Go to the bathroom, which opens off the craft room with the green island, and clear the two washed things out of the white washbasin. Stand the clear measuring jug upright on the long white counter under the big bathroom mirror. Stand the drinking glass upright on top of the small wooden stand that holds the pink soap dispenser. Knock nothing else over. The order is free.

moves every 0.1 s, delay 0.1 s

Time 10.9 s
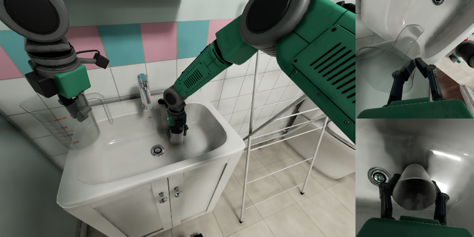C542 R499624360500600500597500525066e545508322 L440555315479597509590523462006e393474254 E485541

R501477499
R500463499
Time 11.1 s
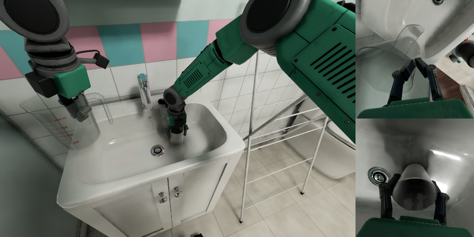C542 R499622360500600500597500525066e545507321 L440555315479597509590523462006e393474254 E485541

R501454498
R500445499e514473490
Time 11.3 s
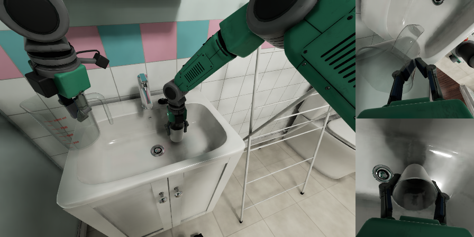C542 R499616360500600500597500525066e546502320 L440555315479597509590523462006e393474254 E485541

R501443499e515474489
R502442498e514474488
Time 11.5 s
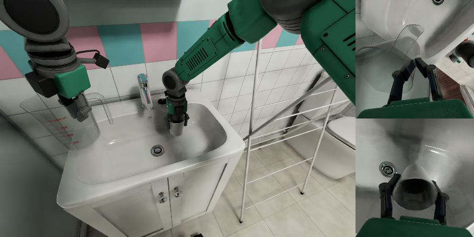C542 R499602360500600500597500525066e551492316 L440555315479597509590523462006e393474254 E485541

R504443495e514473486
R513451484e520471483
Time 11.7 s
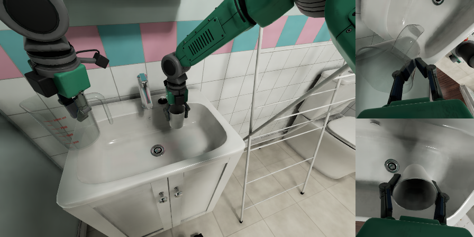C542 R499590360500600500597500525066e554486312 L440555315479597509590523462006e393474254 E485541

R524462472 L501498498
R533473464
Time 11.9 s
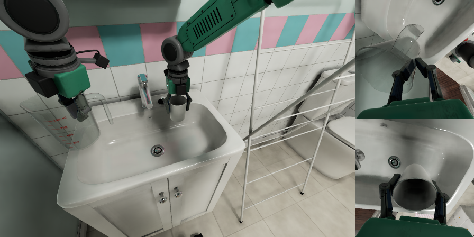C542 R501582357500600500597500525066e557483310 L440555315479597509590523462006e393474254 E485541

R537481460
R537486459
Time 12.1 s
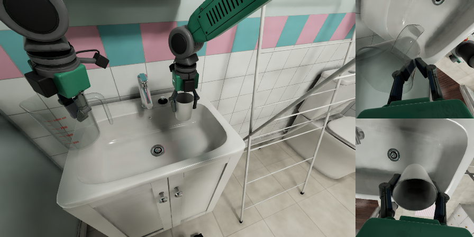C542 R509576348500600501597500525066e566472302 L440555315479597509590523462006e393474254 E485541

R534487461e530480477
R527489469
